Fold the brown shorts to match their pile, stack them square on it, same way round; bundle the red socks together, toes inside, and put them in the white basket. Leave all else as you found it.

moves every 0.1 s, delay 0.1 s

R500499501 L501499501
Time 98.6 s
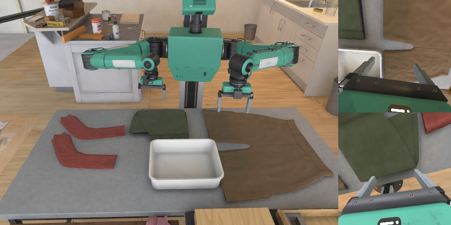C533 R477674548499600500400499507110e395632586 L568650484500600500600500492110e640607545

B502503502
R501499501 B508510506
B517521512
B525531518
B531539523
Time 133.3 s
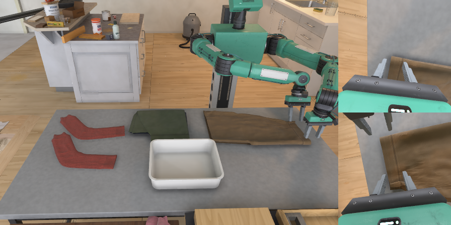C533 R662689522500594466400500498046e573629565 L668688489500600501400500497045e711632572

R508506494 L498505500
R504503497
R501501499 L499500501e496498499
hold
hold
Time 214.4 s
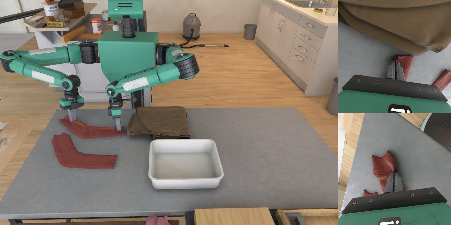C533 R369701538488599488571517568002e291631577 L436700518503599483516483403002e519610516

R500483499 L500482498
R499481498499501501500 L499479497499501500500
R499479497 L498476496498501500500
R499476496500502501500 L497474495498502500500e500484505
R498473495 L497472492
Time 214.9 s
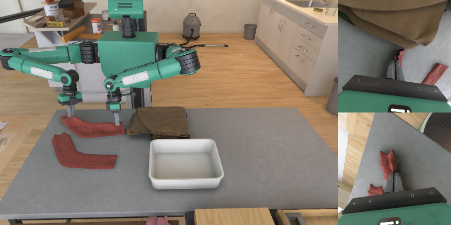C533 R369692537487598488572518567002e290628577 L435691517503598481514481403002e520605517

R497472494499502501500 L496470490498502500500
R497473492 L496471489
R497473491499502501500e501487500 L495471487498502500500
R497473489e502486499 L495473484498502500500
R497474488500502501500 L495474482497502500500
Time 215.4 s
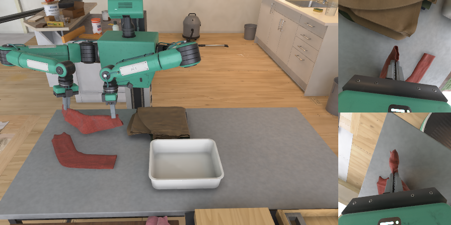C533 R367678533486598487574519564002e291622578 L432676511502598479511478403002e521598520

R497475486500502501500 L494476480
R496476484 L494478478498502500500
R496478482499502501500 L495480476498502500500
R497480481 L495482475498502500500e494496501
R498482479499502501500 L496484473498502500500e493497500
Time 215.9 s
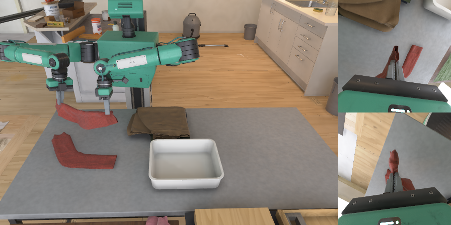C533 R364666525484598488576520562002e292617576 L428664499502597475508475403002e519594521

R498483477499502501500 L496487472497502500500e493500499
R498486475499502501500 L496490471e493503498
R499488474 L497491470498501500500e492504497
R499491473499502501500 L498492469498502500500e492505497
R500493473 L498494469497502500500e491506496
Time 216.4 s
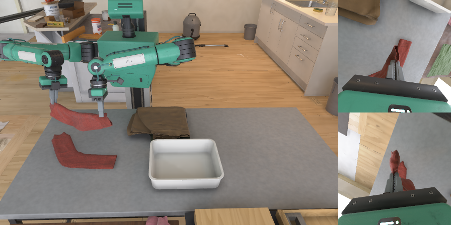C533 R362658512483598488578521559002e296613570 L426657484501596472505472404002e515594521

R500495473499502501500 L498497469497502500500e490507496
R500496473 L497497469e489508496
R500498473499502501500 L498499469498502500500e487510495
R500499472 L498499469497502500500e488510495
R500501472499502501500 L498500469497502500500e488510496
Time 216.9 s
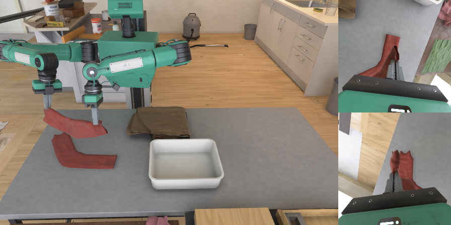C533 R362656497481597487579523556002e302612563 L424656467500595469502469405002e510597519

R500502473 L498502470498502501500e485511495
R499503473498502501500 L497503470498502500500
R498503473 L497503470497501500500
R497503476499502501500 L496504472497501500500
R497503478 L496504474498502500500
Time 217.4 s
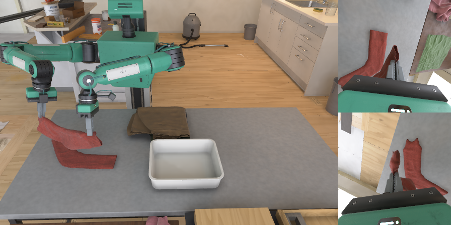C533 R361658482479597487581525554002e308612555 L422657450499594466499466406002e503602517

R496503480499501501500 L495503478498502500500
R495503483499501501500 L495503481
R495502486 L495502484498501500500
R496502489499501500500 L495503488
R497502492 L497502491
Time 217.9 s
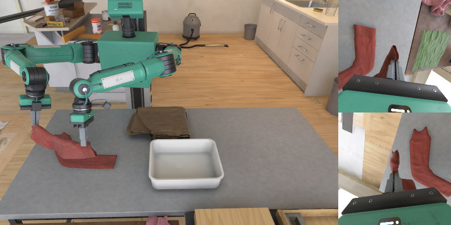C533 R358660471478597487582526552002e312613551 L419660438498593463496463407002e494608516

R497501495 L498501494
R499499498 L499500497499501501500
L500499500e495500500
hold
hold
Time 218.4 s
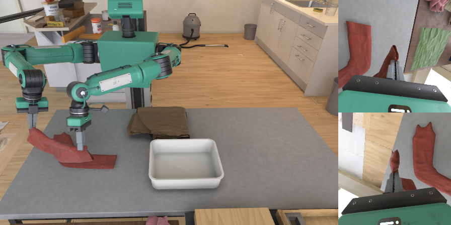C533 R356661468478597486582526551002e313614550 L417661434498593462495462407002e490610516

R501499501
hold
hold
hold
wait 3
R501501503500501501500e502498499 L502501504500499499500
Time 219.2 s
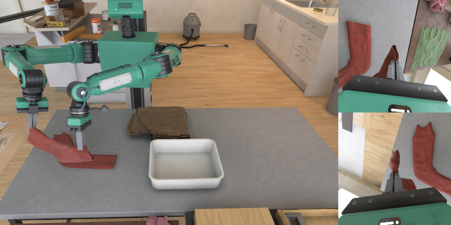C533 R356661468478597486582526551002e313614550 L417661435497593462495462408002e490609516

R502503505 L502504506
R503506505499501502500 L503507506499500500500
R504508505498500502500 L504508505498500500500
R505511506498500503500 L505510506498500500500
R504512507498500503500 L504512508498500500500
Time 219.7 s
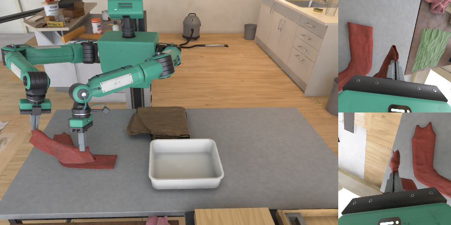C533 R357664470475596485582529550002e313614550 L418664437499592461496461408002e492610516

R505512508498500503500 L505513509497500500500
R506512509498500503500 L507513509497500500500
R507512510498500503500 L507512510498500501500
R507512510498500503500 L507512510498500501500
R507512511498500504500 L506512511497500500500
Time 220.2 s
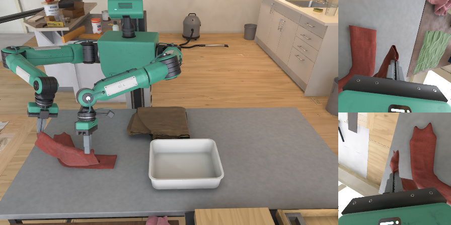C533 R360671474470594482580535549002e312616551 L420671441498590457496457410002e499610515

R507512511498500504500 L507511511497500500500e509499500
R507511511498500503500 L508511511497500500500
R507511511498500503500 L508511511
R507511512498500503500 L508511511498500500500
R508511511498500504500 L507511511497500500500
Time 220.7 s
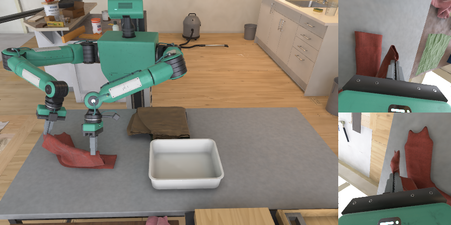C533 R363678480465591478578542547002e312618550 L424678446498588453496453412002e505610515

R508511511498500504500 L507511511497500500500
R507512511498500503500 L507512511497500500500
R507512511498500503500 L507512511
R506512511498500503500 L506512511497500500500
R507512511498500504500 L507512511497500500500
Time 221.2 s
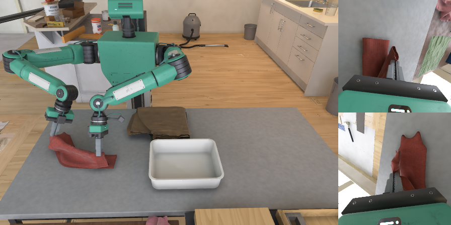C533 R367685485459588475575548546002e313620549 L427685452498586449496449414002e510611515

R507512510498500504500 L507512511497500500500e505502500
R507512510498500503500 L507512511498500500500e505502500
R507512511498500503500 L507511511498500501500e506502500
R507511512498500503500 L507511511497500501500
R507511511498500504500 L507511511497500500500
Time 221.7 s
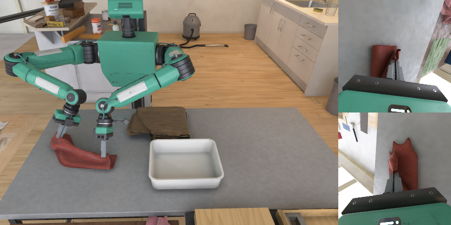C533 R370692490454584472572554544002e315623546 L430691457497583445496445417002e514611515

R507510511498500504500e508501493 L507510511497500500500
R507509511 L507509511498500500500
R507506510499500502500 L507507511498500500500
R505505510499501502500 L506505509498500500500
R504503507499500502500 L505503507
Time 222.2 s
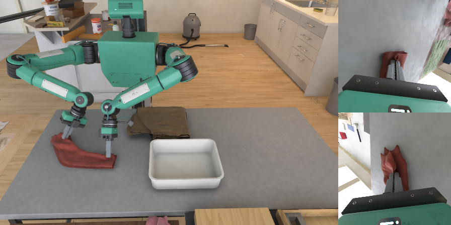C533 R373696495450581470569558543002e318624543 L433696462497581441496441419002e517612515

R504502505499500502500 L503502505499500500500
L502501503
L501500502
R500499501
hold
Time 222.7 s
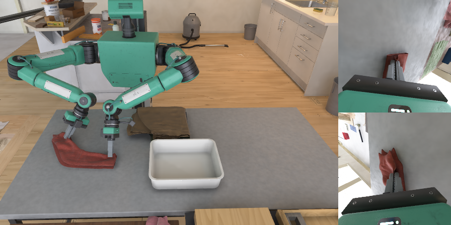C533 R374698497448580469568560542002e320625542 L435698464497580440496440420002e518613515

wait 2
R499498500499500500515 L500498499500500500515
R498497500499500499500 L500497498500501500500
R498496499 L500496498
R499496499 L501496498
hold
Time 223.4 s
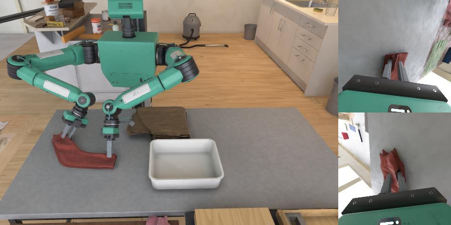C533 R373697497449580468568560541017e319624543 L435697463497580440495440420017e518613515

L501499501
R504499503501500498500 L501499505502500500500
R508498506503500496500 L501498509504500500500
R509496507503500495500 L501496511505500500500
R509496506503500496500 L501496511506500500500
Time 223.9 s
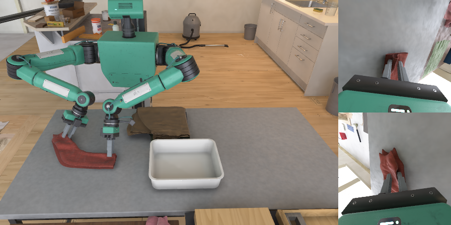C533 R375697497451582470570557542017e318624543 L435696464497582442496442418017e519612515

R508495506503500496500 L501495511506500500500
R508495505503500495500 L501494509506500500500e500495501
R507494505503500495500 L501494509506500500500
R506493505503500495500 L500493508506500500500
R506492504503500495500 L501493507506500500500
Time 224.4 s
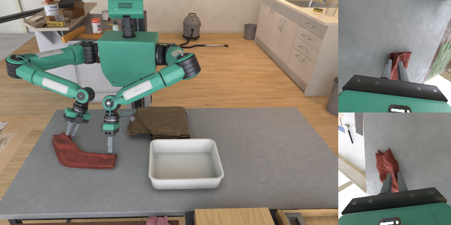C533 R379694500459587475575549545017e317624544 L435694469497587451495451413017e520610516

R505492504503499495500 L501491506505500500500
R503493503502498497500 L501491505503500499500
R501495502501496499503 L501490504502500499500
R500497502501494500500 L502487504502500500500
R500496502502492500505 L503483505502500500503
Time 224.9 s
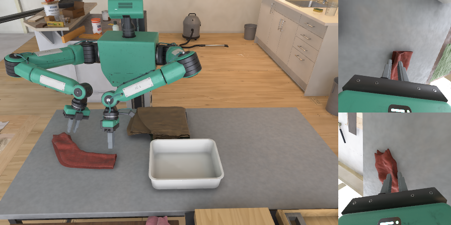C533 R381691501465591477576542550020e315623546 L435690472498591458495458409017e521608517

R500494503503490500500 L506479507503500500500
R499493504503488499505 L509477508503500500500
R498493504503487499500 L513475509504500500500e514488507
R497493504504485499505 L516474511504500500500e516486509
R496493503504484499500 L521476511505500500500
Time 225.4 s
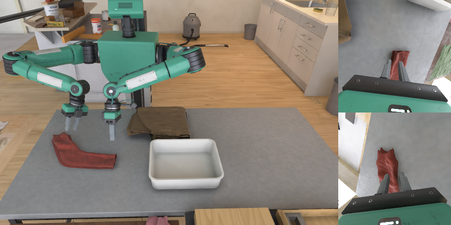C533 R380689502470592476567539563030e312622549 L438681474498593462495462407020e526603519

R495494503504484499504 L524478512505500500503
R494495503504484499500 L527480511505500500500
R493496503504485499505 L528483512504501499500
R493496503504485499500e490497512 L529486511504501499500
R493496503504484500505 L530487511505500500503
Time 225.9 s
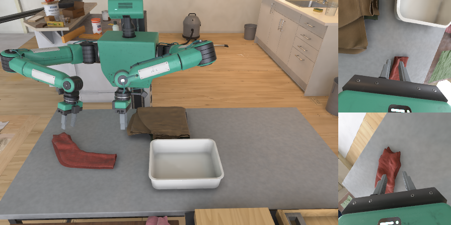C533 R377686504480595475544531584044e305622556 L451669480498596471494471404023e539598525

R493497503504484500500 L531488511505500500500e525498513
R493498503504484499505 L532490511505500499500e524498514
R492498502504484499500 L532491510505500499500e524500514
R492499502504484499505 L532492510505500500503e525503514
R492500502504484499500 L532493510504500500500
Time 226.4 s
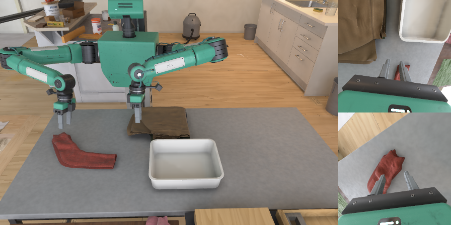C533 R373685505488597478518524595054e300621563 L467663485499598479494479402026e554597533

R492500502504484499500 L533494510504500499500
R492500501504484499500 L532495511505500499500
R493501501504484499500 L532495510505500500500
R492502502504485499500 L533496509505500500500e521505517
R492502502504485499500 L533497509505500499500
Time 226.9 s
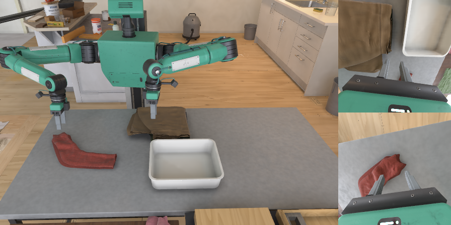C533 R369686505496598483489517598059e296623568 L484660490499599487493487401029e567600541

R493503501503484499500 L532497510504501499500
R494504501503484499500 L532497510504501500500
R495504501504486500500 L530498509504500500500
R497504501503487500500 L527499507504500499500
R498504501503489499500 L522499506503500499500e509503510
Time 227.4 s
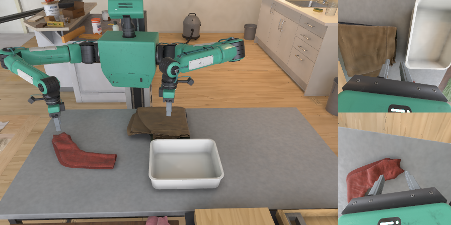C533 R365688505502599489463510592059e294625571 L501659495499600495492495400029e578604551

R498504501502491499500 L518499505503500500500e507501509
R499502501501494500500 L514499505
R500502501501495500500 L510499504501500500500
L505499502
L501499501
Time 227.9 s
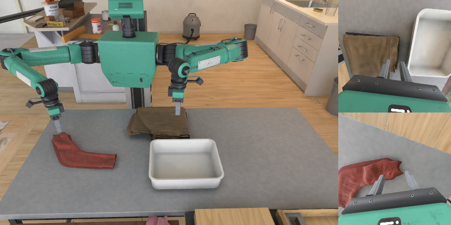C533 R364690505504600493450508586059e294626571 L510659496499600499492499400029e583606556

hold
hold
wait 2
R499499501
L499499501
hold
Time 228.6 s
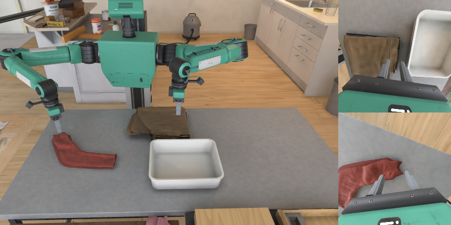C533 R364690505504600494448507585059e294626571 L511659497500600500492500400029e583606556

hold
hold
R500501501e501496499
R500504501500500500495e502499497
R501507500e501503497
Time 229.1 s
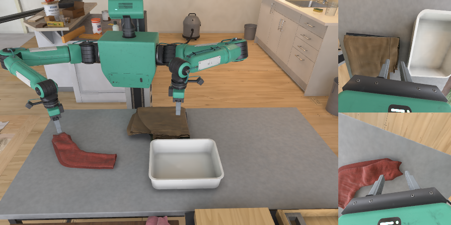C533 R364691505504600494448507585057e294626571 L510659497500600500492500400029e583606556

R500509500500500500497e501505497
R500510500499500500500e502504497
R500509500
R501509500
R501509499
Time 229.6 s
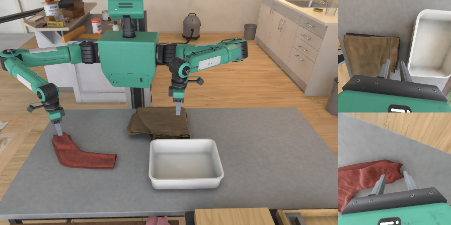C533 R364696505504600493448508585051e294627570 L510659497500600500492500400029e583606556

R500508499
R500506500
hold
hold
hold
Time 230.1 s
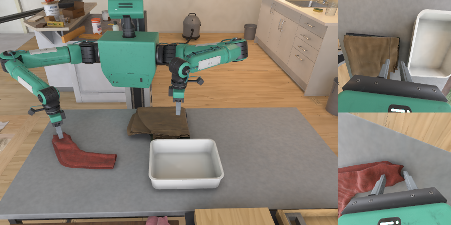C533 R365699505504600493448508585051e295629569 L510659497500600500492500400029e583606556

R500500501
R500501501
R500502501
R500502500
R500502500
R500502501
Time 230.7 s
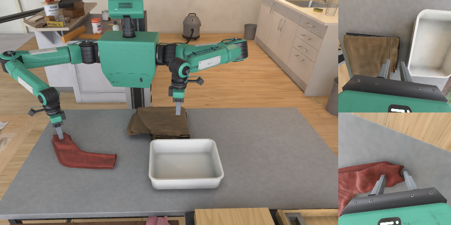C533 R365700504504600493448508585051e295629569 L510659497500600500492500400029e583606556

R500502501
R500502501
R500502500
R500503500
hold
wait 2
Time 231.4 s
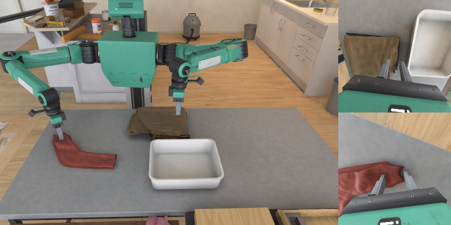C533 R365701504504600493448508585051e295630569 L510659497500600500492500400029e583606556

R500502500499500499495
R501502499
R501502498498500499493
hold
R501501498498500499496
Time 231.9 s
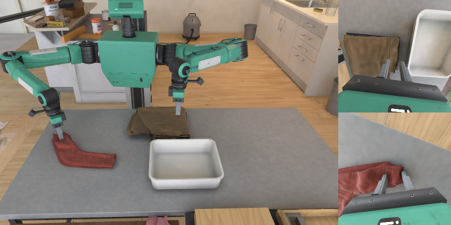C533 R365701504505600493448509585040e295630569 L510659497500600500492500400029e583606556

R502501497
R502501497498500499496
R502502497
R502501498498500499494
R502501497498500499500
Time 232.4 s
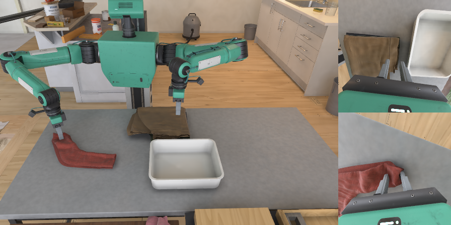C533 R366701503505599491448511585027e295630569 L510659497500600500492500400029e583606556

R502501498498500499497
R502501498498500499500
R501501498497500498495
R502501498497500498500
R501501498497500498495
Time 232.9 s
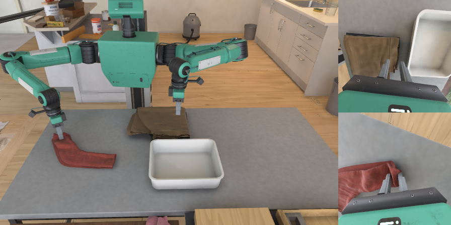C533 R366701502508599487449515585020e295630569 L510659497500600500492500400029e583606556

R502501497497500498500
R502501498496500498496
R502501498495500498500
R502501498495500497496
R502501497495500496500
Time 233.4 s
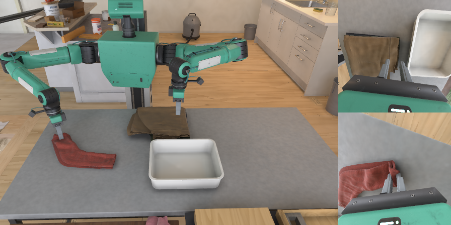C533 R367701501510598482449520584012e293631571 L510659497500600500492500400029e583606556

R501500498495500497497
hold
hold
R501501500
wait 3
R500502501
hold
R500501501
hold
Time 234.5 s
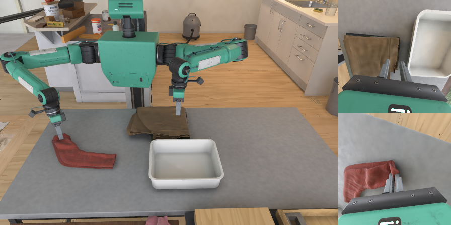C533 R367701500514596476450527582005e292632574 L510659497500600500492500400029e583606556

hold
R500502501
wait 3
R500499501501500500500
R501499501502500500500
R501496500503500501500
R501494500504499503500
R502492499505500504500
